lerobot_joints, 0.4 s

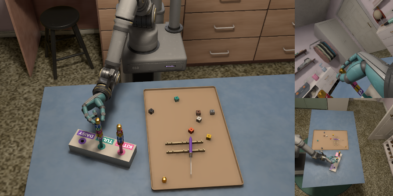R joints 13 34 -11 110 -6 -53 97, 627 -185 1020, 94 33 -3, 33 -94 2, 8, tips 12 25 104, 13 54 105, 6 37 55. Torso joints 515. Base. Camera 1356 -87 1852, -70 6 -71, 8 100 0
{"j1.pos": 13.4, "j2.pos": 33.9, "j3.pos": -10.5, "j4.pos": 110.0, "j5.pos": -5.6, "j6.pos": -53.0, "j7.pos": 97.4, "grip.pos": 10, "thumb_x.pos": 12.4, "thumb_y.pos": 25.1, "thumb_z.pos": 104.3, "index_x.pos": 13.0, "index_y.pos": 54.0, "index_z.pos": 105.4, "middle_x.pos": 5.6, "middle_y.pos": 37.0, "middle_z.pos": 55.4, "t1.pos": 514.7, "forward.pos": 0.0, "left.pos": 0.0, "turn_left.pos": 0.0}

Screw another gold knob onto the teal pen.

{"j1.pos": 31.1, "j2.pos": 52.6, "j3.pos": -11.1, "j4.pos": 76.2, "j5.pos": -68.5, "j6.pos": -73.0, "j7.pos": 139.6, "grip.pos": 13, "thumb_x.pos": 12.4, "thumb_y.pos": 23.3, "thumb_z.pos": 104.3, "index_x.pos": 13.0, "index_y.pos": 55.3, "index_z.pos": 105.3, "middle_x.pos": 5.6, "middle_y.pos": 36.9, "middle_z.pos": 58.7, "t1.pos": 514.7, "forward.pos": 0.0, "left.pos": -0.1, "turn_left.pos": 0.0}
